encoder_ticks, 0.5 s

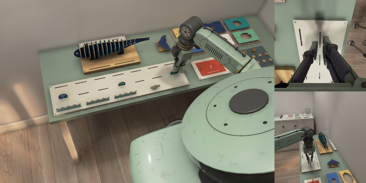R joints 84 102 -84 110 103 -92 -63, 637 -213 60, 0 0 -100, -100 0 0, 12. Torso joints 556. Base. Camera 48 266 971, 47 -24 -85, -31 -94 9
2998,3205,1096,3295,3220,1005,1329,12,556,0,0,2048

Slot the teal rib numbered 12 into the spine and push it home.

2998,3201,1084,3299,3211,1013,1337,0,556,0,0,2048
